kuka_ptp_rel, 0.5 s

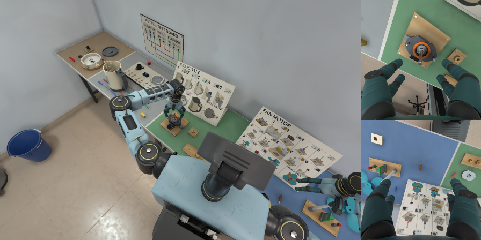R joints 116 112 -95 134 98 -106 -66, 292 -402 269, 7 6 -100, 0 100 6, 112, tips 19 -66 131, 19 66 131, -19 66 131, -19 -66 131. L joints 86 65 -95 97 -91 87 -43, 460 340 135, -10 2 -99, 26 -96 -4, 75, tips 19 48 131, 19 -43 132, -19 -42 131, -19 42 132. Torso joints 687. Base. Camera -98 46 1020, 51 23 -83, 44 -90 2

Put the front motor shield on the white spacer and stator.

R: PTP_REL {A1 -0.05, A2 0.01, A3 -0.08, A4 -0.03, A5 -0.07, A6 0.08, A7 -0.05}
L: PTP_REL {A1 1.46, A2 -6.17, A3 0.93, A4 10.79, A5 1.45, A6 -0.28, A7 28.61}
L: GRIP(74.4)
L: SET_thumb({thumb_x 0.0, thumb_y -1.0, thumb_z 0.0})
